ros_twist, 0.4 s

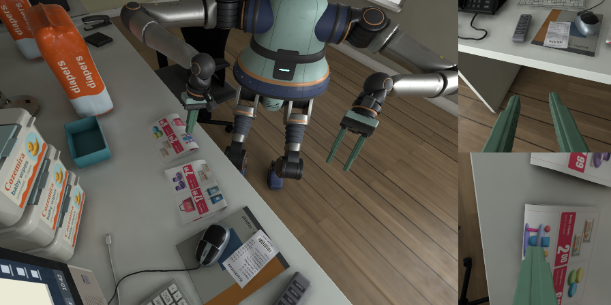R 388 -281 48, 16 -20 -97, 61 -75 26, 0. L 494 166 128, 73 -29 -62, -37 -93 -1, 35. Camera 944 -69 645, -63 -8 -77, -18 98 4

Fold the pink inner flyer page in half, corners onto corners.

right_twist: {linear: {x: 0.042, y: 0.036, z: -0.058}, angular: {x: -0.03, y: -0.01, z: 0.00}}
right_gripper: {position: 0.000}
left_twist: {linear: {x: 0.000, y: 0.000, z: 0.000}, angular: {x: 0.00, y: 0.00, z: 0.00}}
left_gripper: {position: 0.035}
